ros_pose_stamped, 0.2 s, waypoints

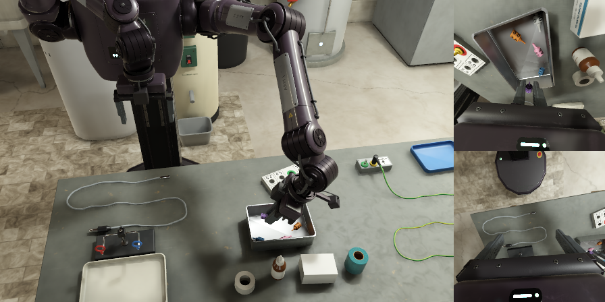R 371 54 245, 0 0 -100, 0 100 0, 110. L 581 356 80, -13 -40 -90, 95 -32 0, 14. Camera 1167 202 917, -70 5 -71, 7 100 0
right_pose: {position: {x: 0.3714, y: 0.0544, z: 0.2454}, orientation: {x: 0.000, y: -1.000, z: 0.001, w: 0.001}}
right_gripper: {position: 0.1100}
left_pose: {position: {x: 0.5811, y: 0.3560, z: 0.0800}, orientation: {x: 0.792, y: 0.570, z: -0.176, w: 0.128}}
left_gripper: {position: 0.0141}

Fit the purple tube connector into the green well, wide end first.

right_pose: {position: {x: 0.3715, y: 0.0545, z: 0.2456}, orientation: {x: 0.000, y: -1.000, z: 0.001, w: 0.000}}
left_pose: {position: {x: 0.5766, y: 0.3580, z: 0.0859}, orientation: {x: 0.806, y: 0.558, z: -0.159, w: 0.114}}
left_gripper: {position: 0.0113}
